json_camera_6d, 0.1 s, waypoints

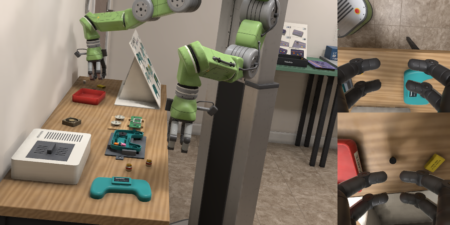R -312 -145 2087, 10 95 29, 9 -29 95, 16, tips 18 -16 130, 18 16 131, -18 16 131, -18 -16 130. L 20 97 1287, -17 94 30, 2 31 -95, 38, tips 18 27 131, 18 -27 130, -18 -27 130, -18 27 130. Base. Camera 1380, 11 -95 -30
{"right": {"position": [-0.312, -0.145, 2.087], "rotation": [-0.991, 0.072, 0.114, 0.088, -0.294, 0.952], "gripper": 0.016, "thumb": [0.018, -0.016, 0.130], "index": [0.018, 0.016, 0.131], "middle": [-0.018, 0.016, 0.131], "ring": [-0.018, -0.016, 0.130]}, "left": {"position": [0.020, 0.097, 1.287], "rotation": [0.984, 0.161, 0.070, 0.017, 0.307, -0.951], "gripper": 0.038, "thumb": [0.018, 0.027, 0.131], "index": [0.018, -0.027, 0.130], "middle": [-0.018, -0.027, 0.130], "ring": [-0.018, 0.027, 0.130]}, "base": [0.000, 0.000, 0.000]}

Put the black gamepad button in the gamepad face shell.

{"right": {"position": [-0.313, -0.135, 2.090], "rotation": [-0.992, 0.054, 0.113, 0.093, -0.293, 0.952], "gripper": 0.016, "thumb": [0.018, -0.015, 0.130], "index": [0.018, 0.015, 0.131], "middle": [-0.018, 0.015, 0.131], "ring": [-0.018, -0.017, 0.130]}, "left": {"position": [0.020, 0.097, 1.288], "rotation": [0.984, 0.165, 0.062, 0.008, 0.307, -0.952], "gripper": 0.039, "thumb": [0.018, 0.027, 0.131], "index": [0.018, -0.027, 0.130], "middle": [-0.018, -0.027, 0.130], "ring": [-0.018, 0.027, 0.130]}, "base": [0.000, 0.000, 0.000]}
